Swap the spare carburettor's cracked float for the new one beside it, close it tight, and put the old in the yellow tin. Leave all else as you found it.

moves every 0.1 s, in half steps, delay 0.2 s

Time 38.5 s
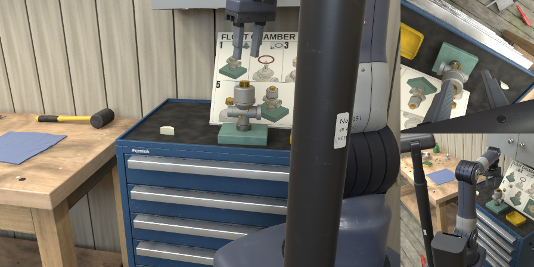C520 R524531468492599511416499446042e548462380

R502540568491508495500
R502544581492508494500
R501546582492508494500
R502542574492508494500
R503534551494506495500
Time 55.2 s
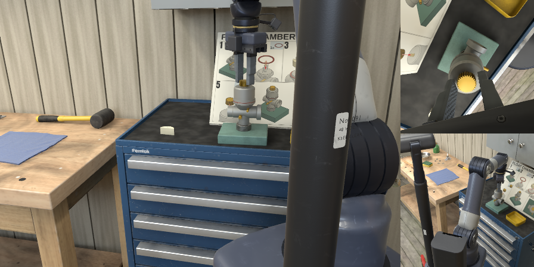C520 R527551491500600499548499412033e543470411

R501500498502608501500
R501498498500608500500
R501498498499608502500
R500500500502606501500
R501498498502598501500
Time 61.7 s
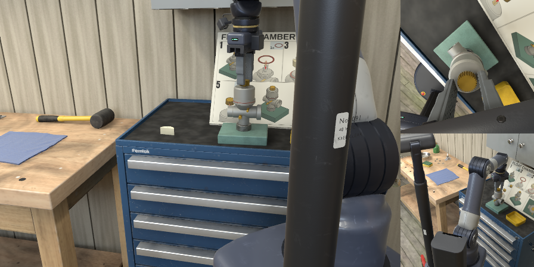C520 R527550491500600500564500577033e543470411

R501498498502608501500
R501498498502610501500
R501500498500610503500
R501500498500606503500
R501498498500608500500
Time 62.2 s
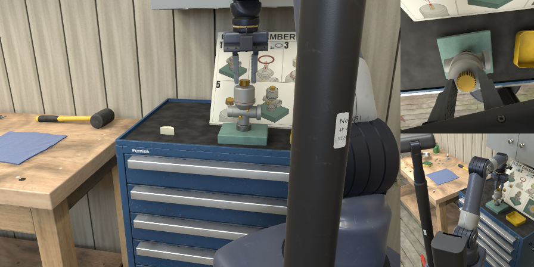C520 R527550491500600500599500485033e543470411

R501498498500610500500
R500500500502606501500
R501500498502608501500
R501498498502608501500
R501498498500608503500
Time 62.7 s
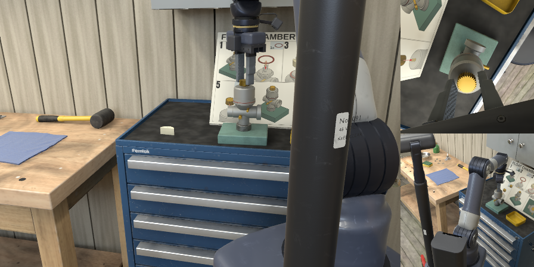C520 R527551491500600500539500408033e543470411

R501498498500610503500
R501500498500610500500
R501500498500608500500
R500500500502608501500
R501498498502582501500
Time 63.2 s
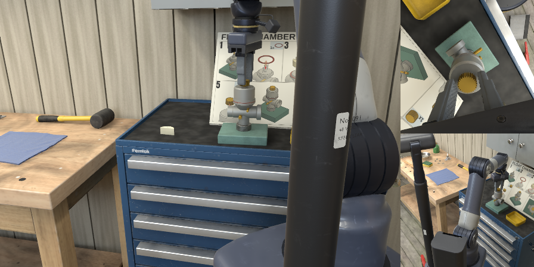C520 R527551491500600500440500420033e543470411

R501498498500538500500
hold
R501500498500500500500
hold
R501498498500500500467
hold
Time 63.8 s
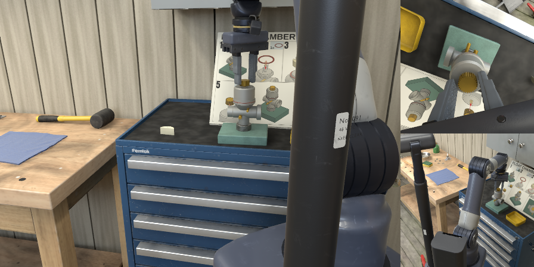C520 R527551491500600500410500456033e543470411

hold
hold
R501500498500476500500
R501500498500432500500
R501500498500402500500
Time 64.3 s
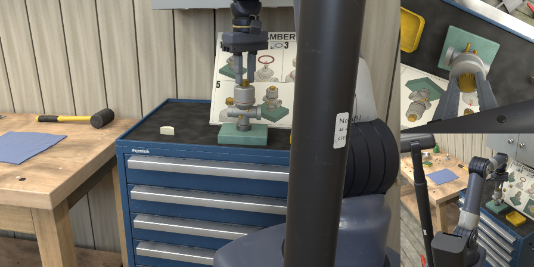C520 R527550491500600500411500454025e543470411

R501500498500392500500
R501500498498390499500
R501500498500392497500
R501500498501392498500
R500500497500390500500
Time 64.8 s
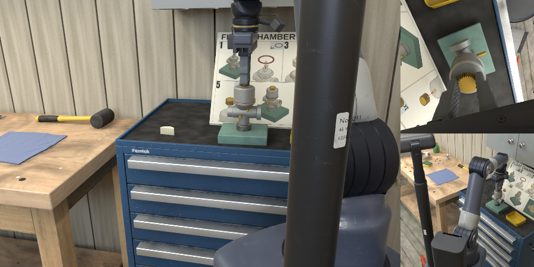C520 R527550491500600500484500401025e543470411

R500500497498390499500
R500500497498394499500
R501500496498392499500
R501500496498392499500
R501500496498390499500
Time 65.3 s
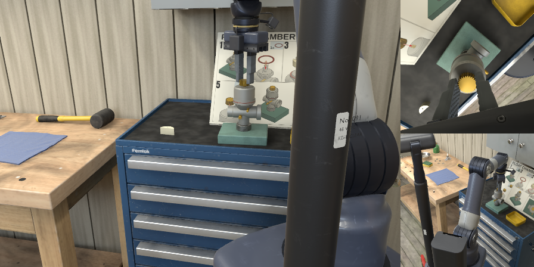C520 R527550491500600500576500435025e543470411

R502500494498392499500
R502500494500392497500
R502500494500392497500
R504500495500390497500
R504500495498392496500
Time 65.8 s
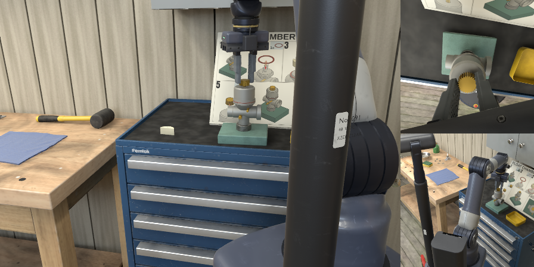C520 R526550491499600501595500532025e543470411

R504500495498392496500
R504500495500392497500
R505500497500392497500
R505500497500392497500
R505500497500392497500
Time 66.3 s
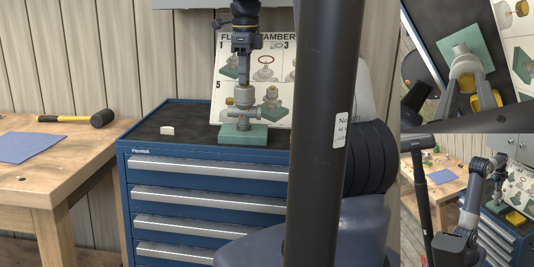C520 R526550491499600500522500598025e543470411

R504500498501392498500
R504500498501392498500
R504500498500392497500
R504500498500392497500
R504500498501392498500
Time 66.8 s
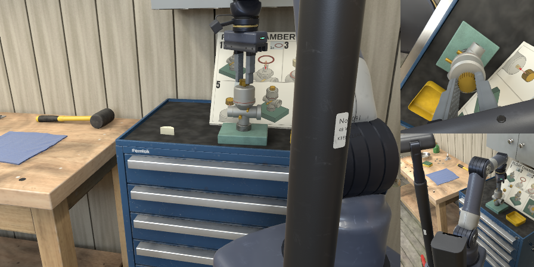C520 R526550491500600500428500569025e543470411

R503500500500416500500
R503500500498458499500
hold
hold
R503500500501500498510
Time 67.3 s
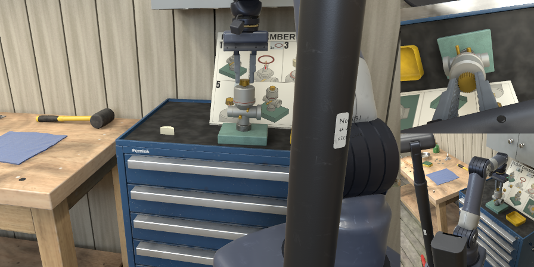C520 R527550491500600500400500506025e543470411

R503500500501500498508
hold
hold
R501498498500508500500
R501498498500544500500
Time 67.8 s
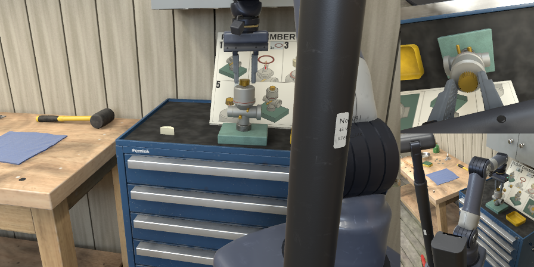C520 R527550491500600500400500506033e543470411

R501498498500584500500
R501500498502600501500
R501500498502602501500
R501498498500604503500
R501498498499604502500
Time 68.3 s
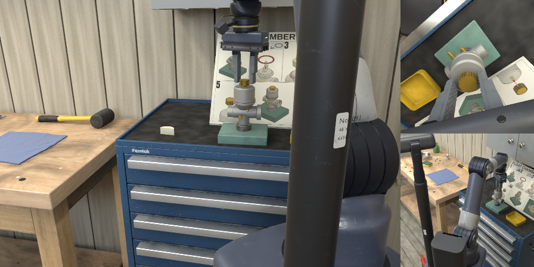C520 R527550491500600500422500563033e543470411

R501500498500602500500
R500500500500604500500
R501498498502602501500
R501498498502602501500
R501498498500602500500
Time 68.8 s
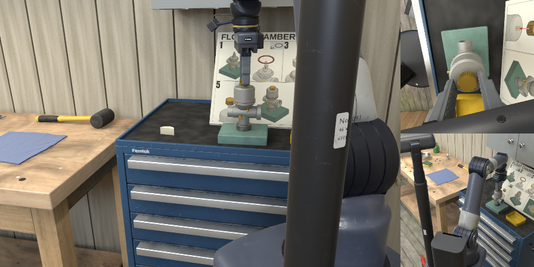C520 R527550491500600500510500599033e543470411

R501500498499604502500
R501500498500604503500
R501498498502602501500
R501498498500602500500
R500500500500594500500
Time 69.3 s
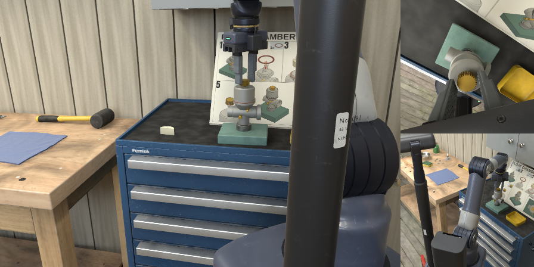C520 R527550491500600500588500547033e543470411

R500500500500560500500
R501498498502522501500
hold
hold
R501500498500500500467
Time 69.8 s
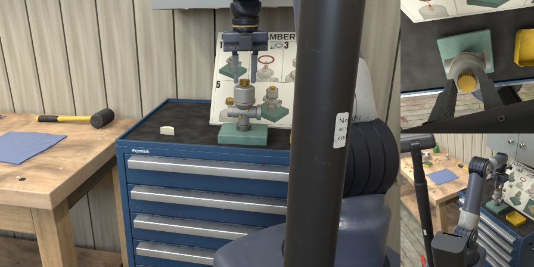C520 R527550491500600500600500493033e543470411

hold
hold
hold
R503500500500492500500
R503500500498454499500
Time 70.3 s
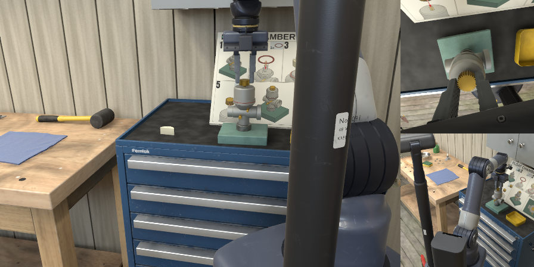C520 R527550491500600500600500493025e543470411

R503500500498414499500
R503500500500396500500
R503500500501392498500
R501500498500392497500
R501500498500392497500
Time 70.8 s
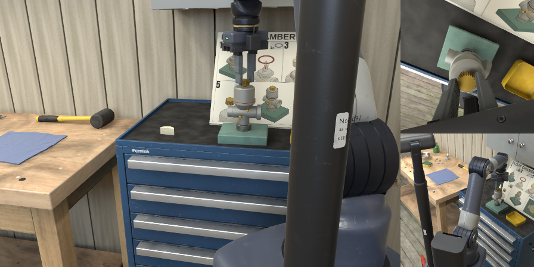C520 R527550491499600500584500555025e543470411

R501500498501392498500
R501500498501390498500
R501500498501394498500
R501500498501394498500
R501500498501392498500
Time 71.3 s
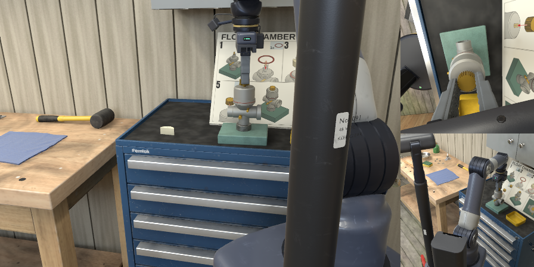C520 R527550491500600500496500600025e543470411

R502500497500390497500
R502500497498392499500
R501500498500400500500
R502496497500438500500
R502494497
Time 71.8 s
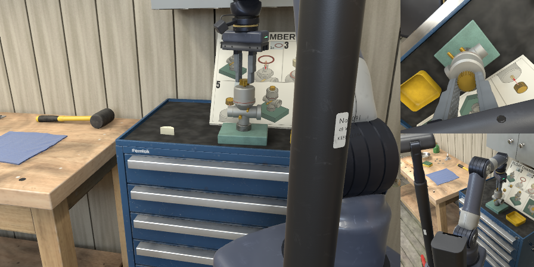C520 R527550491500600500413500549025e543470411

hold
R502496497500500500500
hold
hold
R502486497500508500500
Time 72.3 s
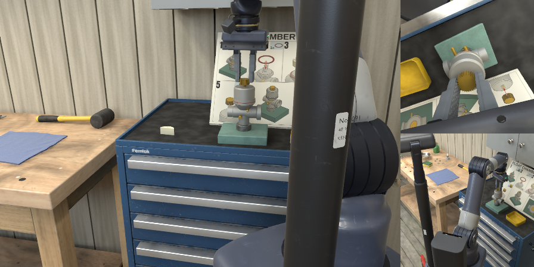C520 R527550491500600500405500532025e543470411

R500476497500518500500
R494474501500540500500
R487480507500560500500
R478486515500570500500
R471492520500576500500
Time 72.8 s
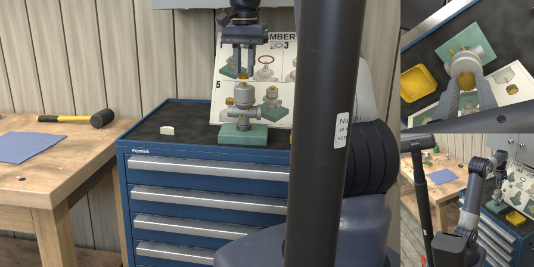C520 R526545491500600500414500552025e543470410

R464502525499580502500
R460512527500582503500
R458522527502582501500
R456530526502580501500
R458540527502580501500
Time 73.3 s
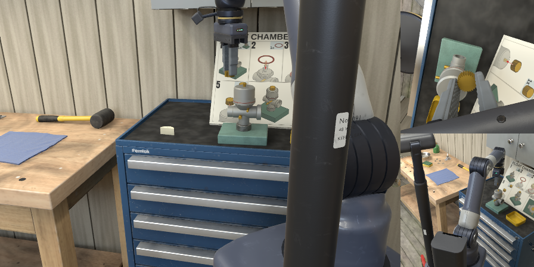C520 R516546498500600500472500596025e539473417

R458548527502582501500
R459556526500580500500
R460562524500580503500
R464568522500580503500
R468572521502580501500
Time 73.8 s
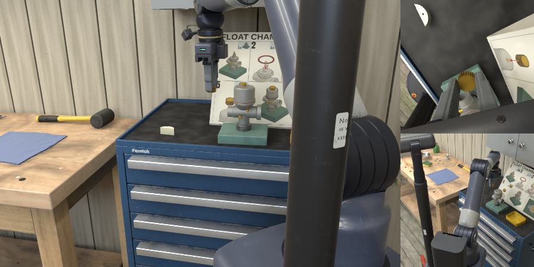C520 R504559506501600500546500589025e532481427

R473574517502580501500
R479574514502578501500
R488566508502568501500
R495554503502554501500
R497540500500536500500
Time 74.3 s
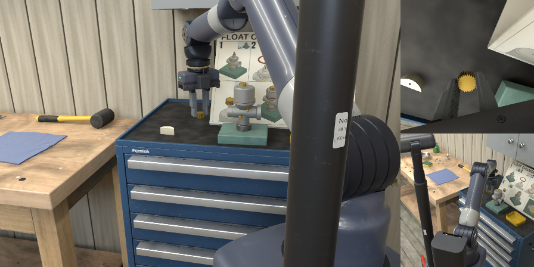C520 R496580511500600500594500534025e526492436

R498526499500516500500
R501512498
hold
R502502497
hold
R501498498
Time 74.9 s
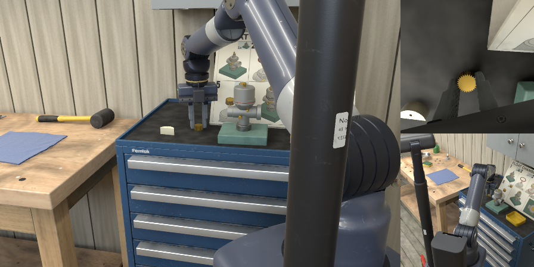C520 R495588511500600500599500511025e524496439

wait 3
R501498498500500500540
R501498498500500500540
R501498498500500500540
R502498497502500501536
hold
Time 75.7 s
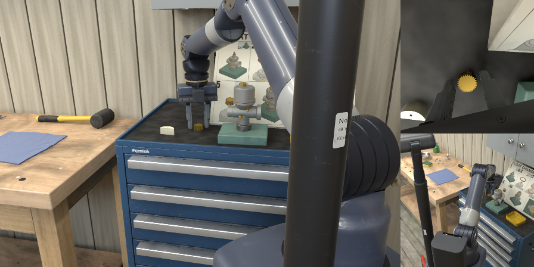C520 R495588512501600500599499512042e524496439

R503498500500500500500
hold
hold
R502496497
R502478497
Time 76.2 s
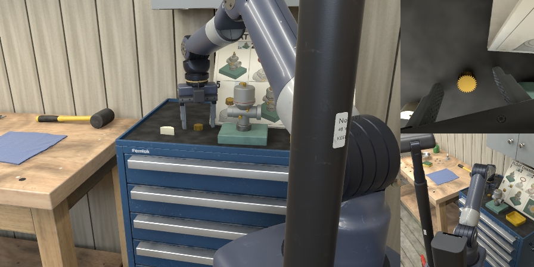C520 R495588512500600500599500512074e524496439

R502454497
R509428495
R516410493
R526400487
R536400480
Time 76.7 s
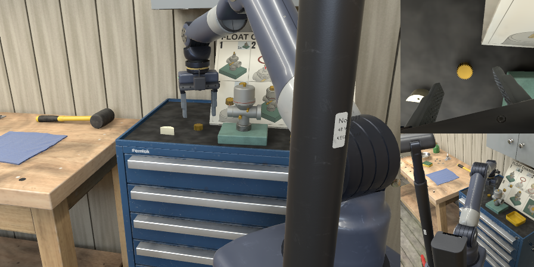C520 R497576511500600500599500512074e525492437

R547404473500504500500
R555414467500506500500
R565426460498510499500
R572440452497514500500
R574462446499520502500
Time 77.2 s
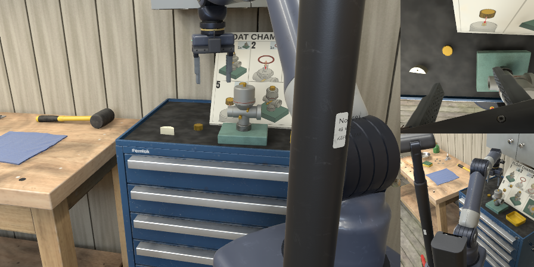C520 R508551504500600501600500508074e533480426

R572484445500522500500
R556506455500522500500
R535520472500522500500
R517518485498514499500
hold
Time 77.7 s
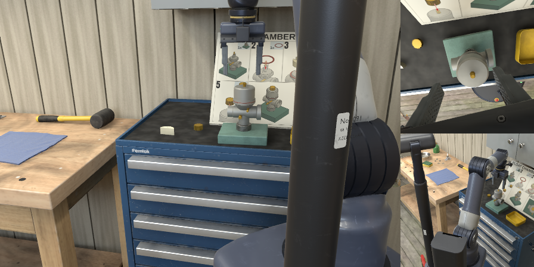C520 R526546492499600500599501489074e542470411

hold
R500500500
hold
hold
R501514498
R501528498
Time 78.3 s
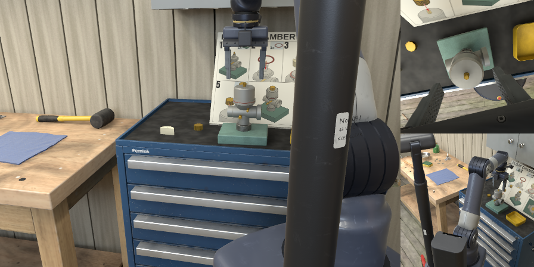C520 R527547491500600500599500485074e543470410

R501536498
R501536498
R501532498
R501526498
R501514498
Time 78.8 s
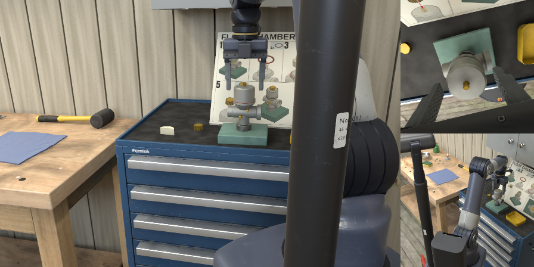C520 R527556491500600499599500485074e542471412

hold
hold
R501498498500500500475
hold
hold
hold
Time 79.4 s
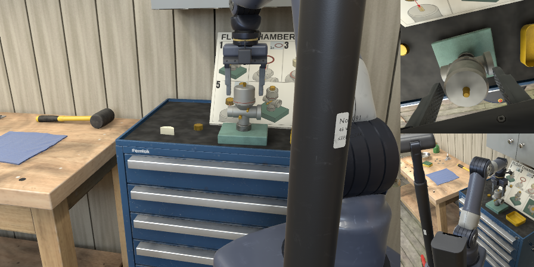C520 R527558491500600499599500485070e542471413

hold
hold
R501496498500500500492
R501478498
R501458498
R501448498
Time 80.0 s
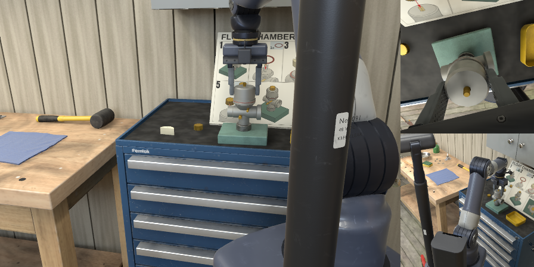C520 R527558491500600499599500485056e542471413

R500446500
R493452505
R480462515
R455484533500498500500
R433506552
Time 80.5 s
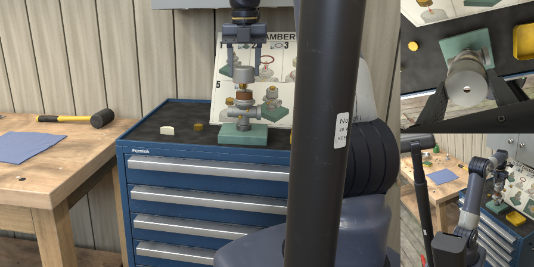C520 R525544492500600500599500485056e542470411

R421526560
R420542562
R423556558
R428564555
R433568552503502502500
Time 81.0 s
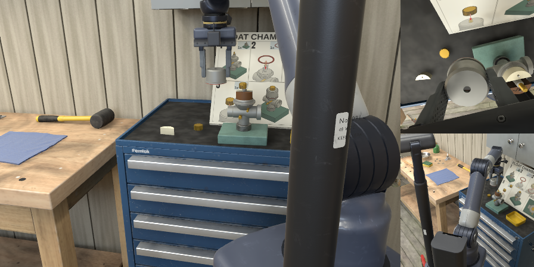C520 R506550506501600499599499486056e534480426

R436574548
R439580544
R446582539
R459578532
R474568520
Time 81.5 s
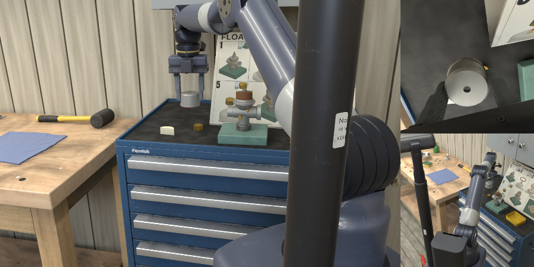C520 R488571520500600500599500485056e522499442

R487550510
R498532503
R501516498
hold
hold
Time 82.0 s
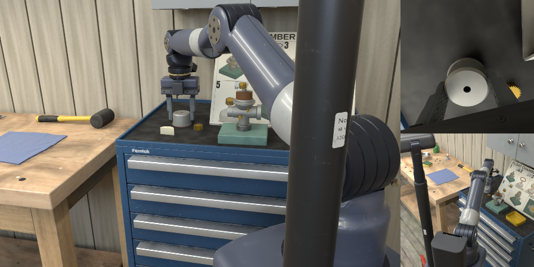C520 R482585524500600500599500485056e517512448

R501498498
hold
hold
hold
R503498500500500500514
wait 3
